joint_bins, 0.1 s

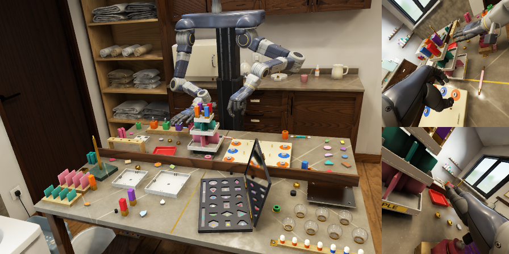R joints 0 23 -65 74 -45 -70 87, 526 21 64, 46 -8 -88, 87 -14 47, 30, tips 55 104 75, 27 143 97, 4 153 102, -18 145 98, -40 123 85. L joints 85 65 -93 100 82 -55 -30, 462 301 174, 7 -1 -100, -76 64 -5, 41, tips 15 -19 124, 24 -75 126, 6 -75 125, -10 -40 66, -22 -39 59. Torso joints 715. Base. Camera 1787 873 752, -77 -50 -40, -51 86 -9

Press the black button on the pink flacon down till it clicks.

128 128 128 128 128 128 128 79 128 128 128 128 128 128 128 128 128 128 128 128 128 128 128 128 128 128 128 128 128 128 108 128 128 128 128 128 128 128 128 128 128 128 128 128 128 128 128 128 128 128
